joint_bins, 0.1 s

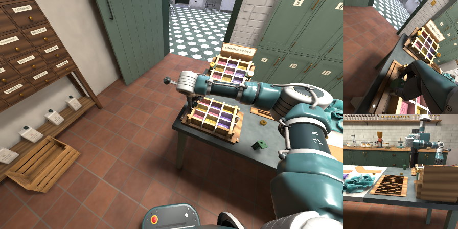R joints 82 41 -92 102 46 -94 96, 583 -168 72, -5 -7 -100, 81 -58 0, 12, tips 16 26 124, 18 63 126, 7 44 68, -10 40 61, -20 36 58. Torso joints 640. Base. Camera 130 -11 556, 62 -6 -78, -10 -99 0

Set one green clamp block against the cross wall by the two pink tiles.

127 128 128 128 128 128 128 0 128 128 128 128 128 128 128 128 128 128 128 128 128 128 128 128 128 128 128
